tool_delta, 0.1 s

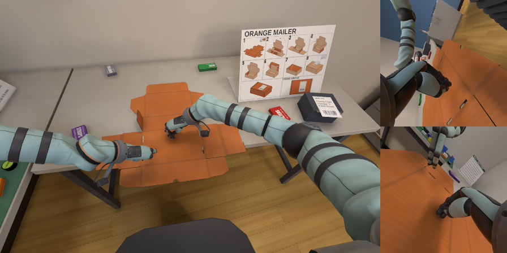R -64 575 381, -18 98 -1, -98 -18 -4, 0, tips 10 52 98, 17 34 101, 4 35 100. L -135 539 276, 6 92 39, -98 12 -13, 0, tips 10 -37 101, 18 -39 105, 3 -43 106. Base. Head -8 49. Camera 587, 1 80 60, 100 -1 0

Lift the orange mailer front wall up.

R499497507500500500500t505510493i500491495m500499500 L536480493501484507500t501500500i500500500m500502499 B500500500
